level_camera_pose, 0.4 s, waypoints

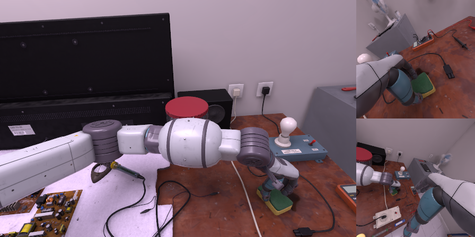R 209 118 114, 0 100 0, 67 0 74, 119, tips 21 -14 152, 30 130 154, 6 130 155. L 298 555 393, 0 100 0, -95 0 -33, 48, tips 21 -22 154, 30 -90 155, 6 -91 154. Camera 1340, -3 53 85, 100 5 0
R552529278500600500567500574119t500500500i500500500m500500500 L574639348500600500405500467048t500500500i500500500m500500500

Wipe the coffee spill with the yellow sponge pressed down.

R552529279 L580640351500600500406500466033t500497500i500502500m500501500
